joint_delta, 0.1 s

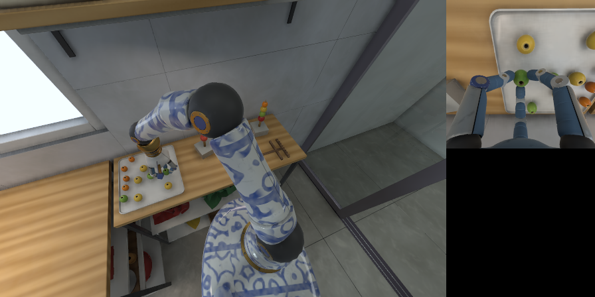R joints -34 35 20 100 -15 48 -14, 376 360 60, 1 0 -100, 26 97 0, 24, tips 0 -20 146, 19 10 146, -17 9 146. Torso joints 483. Base. Camera 13 145 697, 58 -6 -81, -10 -99 0

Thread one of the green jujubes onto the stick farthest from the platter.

R554445520512526540439485t500505498i494496497m507496497 B500500500
